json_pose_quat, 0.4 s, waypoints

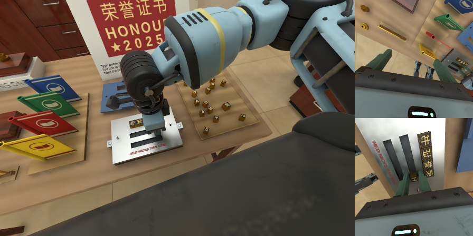R 416 -31 35, 1 0 -100, 100 -7 1, 25. L 450 350 233, 0 0 -100, 20 -98 0, 110. Base. Head -20 58. Camera 202 -24 420, 49 -18 -85, -35 -94 0
{"right": {"position": [0.416, -0.031, 0.035], "rotation": [0.002, 0.731, 0.682, 0.003], "gripper": 0.025}, "left": {"position": [0.450, 0.350, 0.233], "rotation": [0.002, -0.995, -0.101, -0.001], "gripper": 0.110}, "base": [0.000, 0.000, 0.000], "head": [-0.353, 1.015]}

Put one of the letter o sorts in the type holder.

{"right": {"position": [0.416, -0.031, 0.046], "rotation": [0.002, 0.729, 0.685, 0.003], "gripper": 0.023}, "left": {"position": [0.450, 0.349, 0.233], "rotation": [0.001, -0.995, -0.095, 0.000]}, "head": [-0.352, 1.014]}
